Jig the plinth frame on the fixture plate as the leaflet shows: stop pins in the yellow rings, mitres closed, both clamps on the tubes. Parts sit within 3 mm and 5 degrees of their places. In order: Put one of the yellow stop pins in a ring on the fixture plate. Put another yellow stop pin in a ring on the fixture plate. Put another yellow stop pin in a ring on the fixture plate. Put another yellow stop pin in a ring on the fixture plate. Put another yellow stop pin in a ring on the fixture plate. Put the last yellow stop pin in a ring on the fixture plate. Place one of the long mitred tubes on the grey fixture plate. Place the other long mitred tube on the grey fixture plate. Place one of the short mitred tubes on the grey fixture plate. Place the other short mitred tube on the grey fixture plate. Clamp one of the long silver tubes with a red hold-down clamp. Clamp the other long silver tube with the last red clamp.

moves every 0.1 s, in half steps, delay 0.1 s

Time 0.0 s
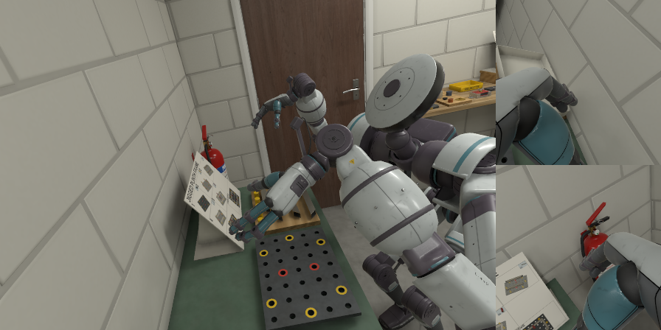C527 R499609566449565444429505570119t521486652i530630654m506630655e579668634 L480597388417545533527482594119t521513652i530370654m506370654e585636321

hold
R500498500 L500496500
R500490500e492496497 L500490500e487512511
R502482500e486490497 L502480500e480518518
R500474500e486482497 L500474500e480510520
R500466500e488474497 L500468502e484498520
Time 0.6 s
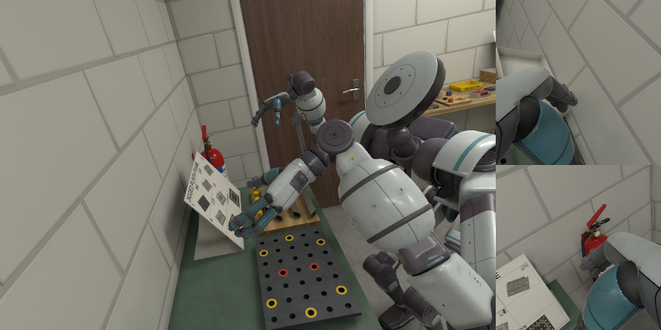C527 R500606566449565444429505570119t521486652i530630654m506630655e578667633 L480594388417545533528482594119t521513652i530370654m506370654e582638323

R502458500500500500500e488464497 L502456502e485488523
R502452500e488458499 L502450502e483482522
R500446500e482452500 L500446500e481478524
R500442500e480448500 L498442500e481474524
R500450500e486454498 L498450500e488474519
